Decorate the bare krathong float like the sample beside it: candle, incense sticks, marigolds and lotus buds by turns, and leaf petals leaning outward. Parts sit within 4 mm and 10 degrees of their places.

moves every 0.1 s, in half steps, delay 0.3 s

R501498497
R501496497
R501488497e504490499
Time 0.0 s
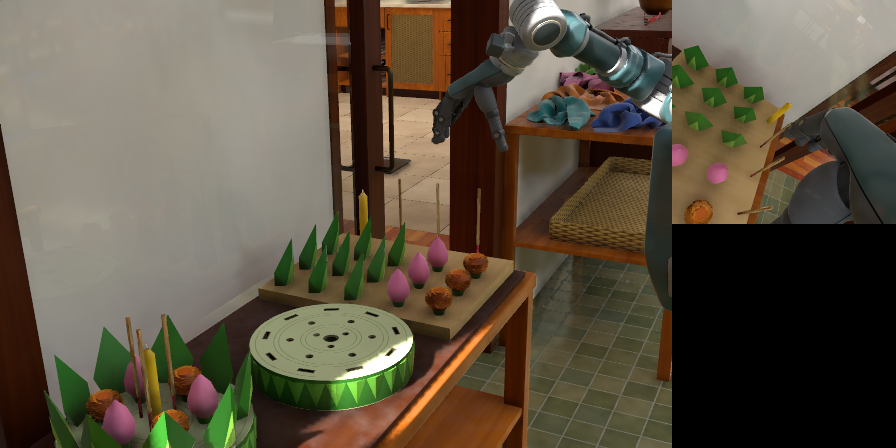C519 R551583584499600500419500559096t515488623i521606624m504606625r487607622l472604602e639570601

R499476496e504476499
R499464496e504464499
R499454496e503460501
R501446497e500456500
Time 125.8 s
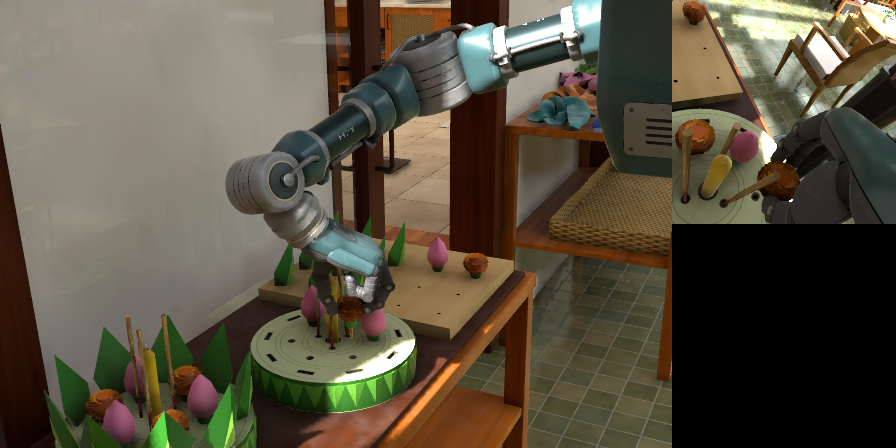C519 R500615499497599517598500519029t515524624i524567625m507568625r490541561l478541555e532547538

R502526499
R502532499
R502530499e507526492
R501528497e509530491
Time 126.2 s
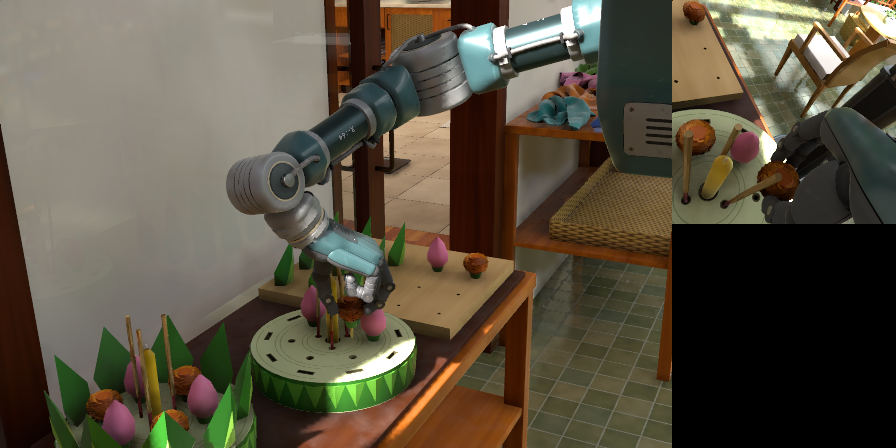C519 R500617499497599517598500519029t515524624i524567625m507568625r490541561l478541555e532548538

R503526496e506528490
R504524498m500499501r500500499
R502522499
hold
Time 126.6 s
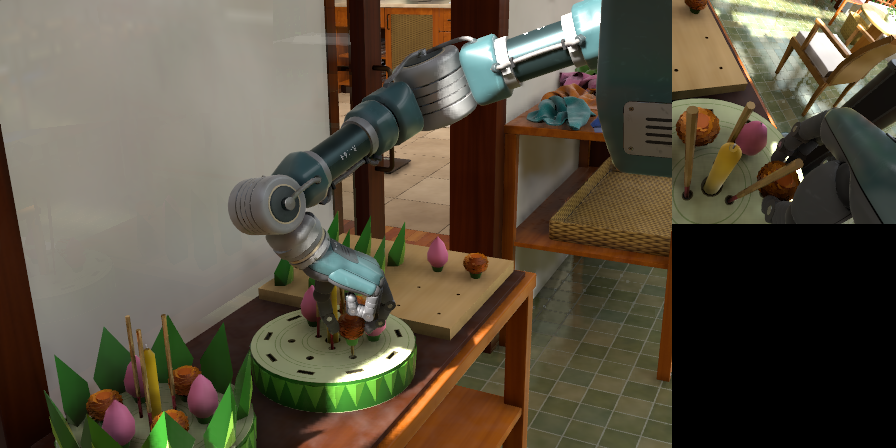C519 R500623499497599517598500519029t515524624i524567625m507568625r490541561l478541555e533554536

R501504497
hold
hold
R502500499t500503500m500499499
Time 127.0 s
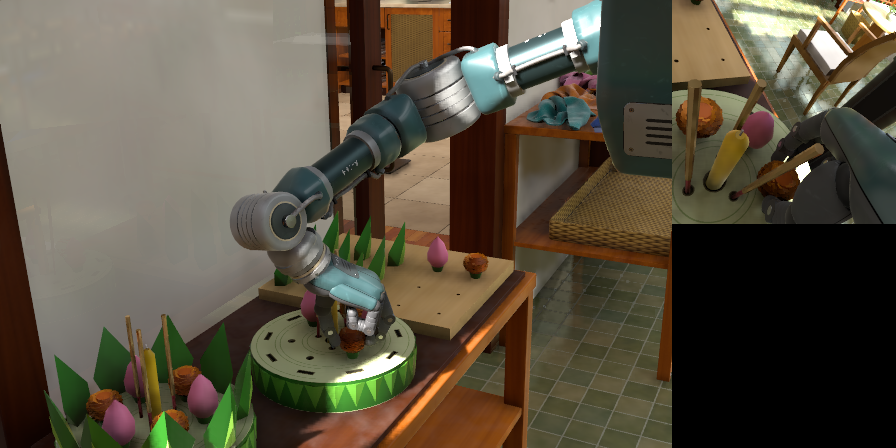C519 R500627499497599517598500519029t515524624i524567625m507568626r490541560l478541555e534555535

Rt500501500i500499500m500499500
Rt500499500i500501500m500501500
Rt500499500i500502500m500502500
R502498499t500498500i500502500m500503500
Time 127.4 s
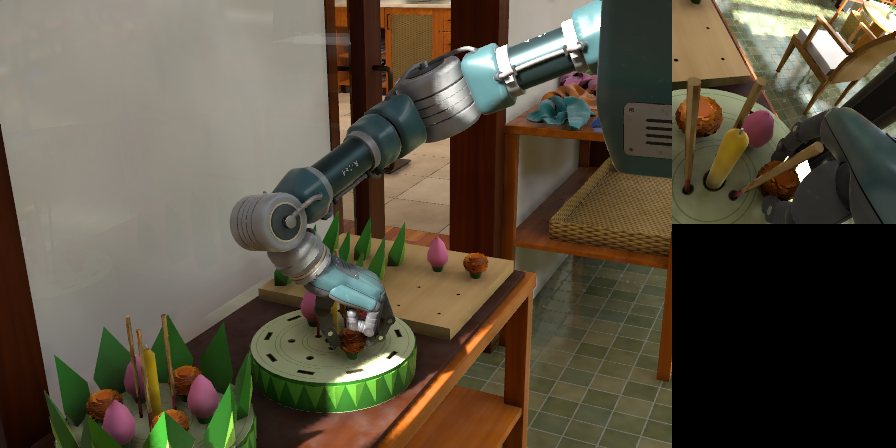C519 R500627499497599517598500519029t515524624i524567625m507568625r490541560l478541555e534555535

R502496499t500497500i500503500m500503500
Rt500494500i500507500m500507500r500500501l500500501
R501490497t500494500i500508500m500507500r500500502l500499502
R501466497l500499503
R502434499r500500502
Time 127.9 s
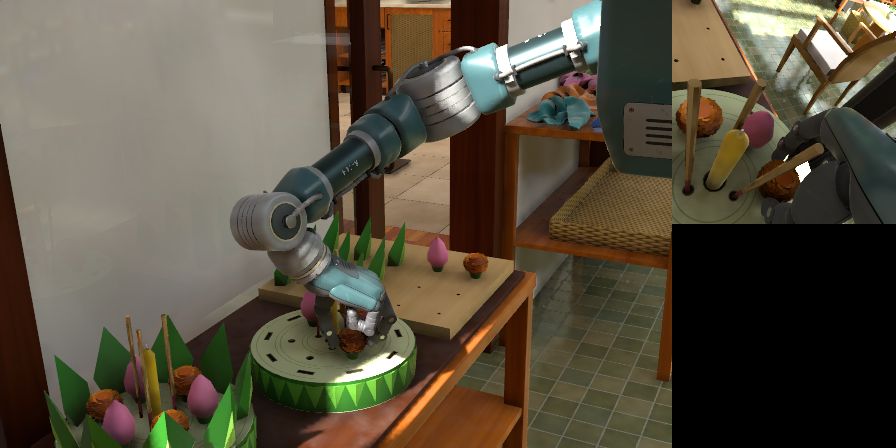C519 R500626499497599517598500519035t514521624i524570625m507572626r490541560l478541555e534555535

R502402499r500500502
R502382499l501500501e489436523
R502372499r499500502e486410522
R503372505l500500501e489388523
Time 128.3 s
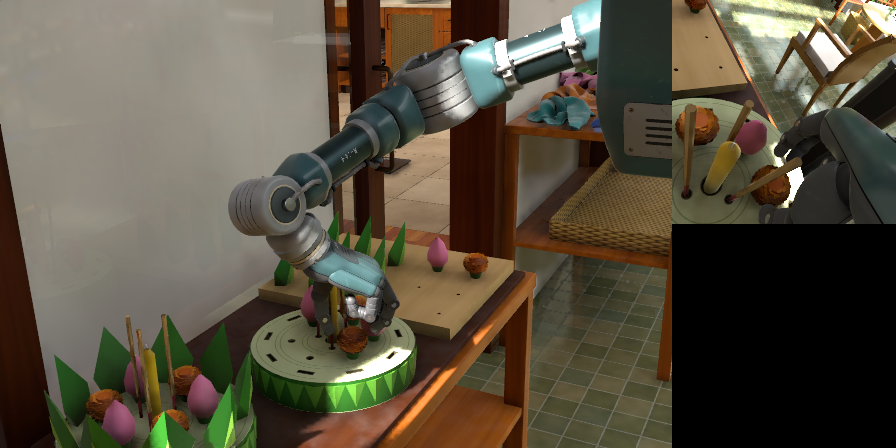C519 R500617499497599517598500519047t514516624i524578625m507578626r490541563l478540558e533549539

R513382527r500500502e502372535
R527400554
R541440587500498500500e543376564
R551480608e556400573
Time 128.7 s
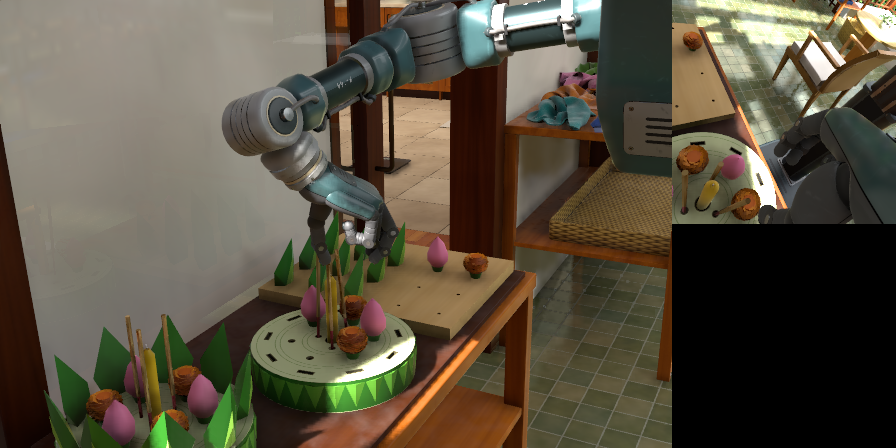C519 R501590501496598517598500519047t514516624i524578625m507578626r490541565l479540559e531527545

R553510616499498498500e561444574
R553532612499496498500e561476570
R550542609e561490566
R551546607502498499500e563508565
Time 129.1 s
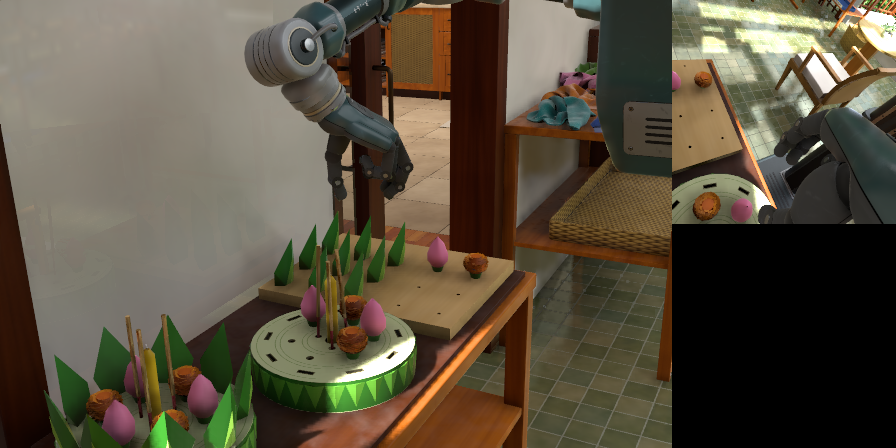C519 R509580520496598517598501520047t514516624i524578625m507578626r490541566l478540559e542508560

R550552605502496499500e563518560
R549554603
R551554602500496500500
R549554603e569534549
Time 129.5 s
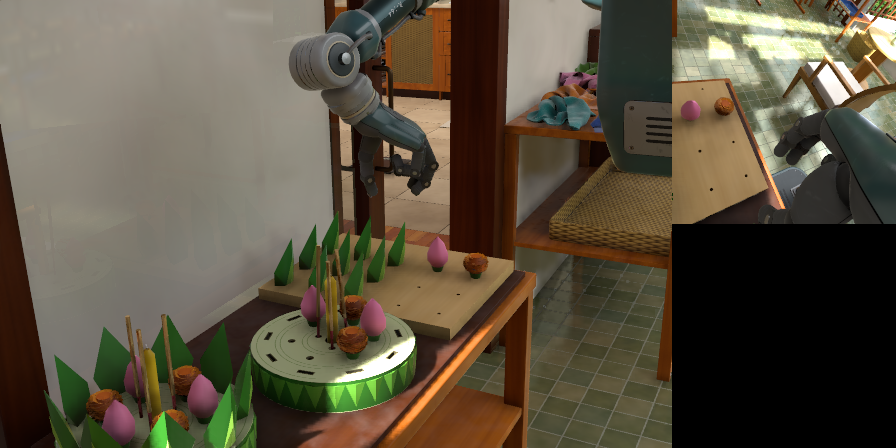C519 R520589544496599517597500523047t514516624i524578625m507578626r490541566l478540559e556508574

R549554603502498499500
R548554601502498499500
R543558592502496499500
R537562575e549546523
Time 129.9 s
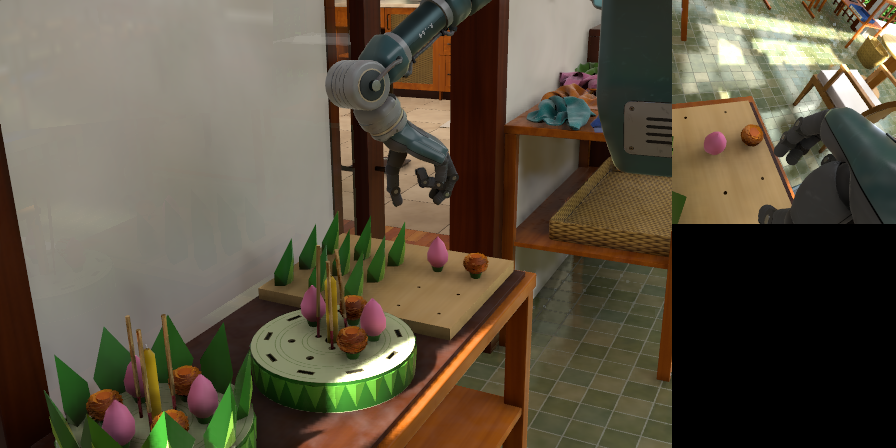C519 R530601567495599516597500525047t514516624i524578625m507578626r490541566l478540559e570514584

R521558543
R509548513
R499526498
hold
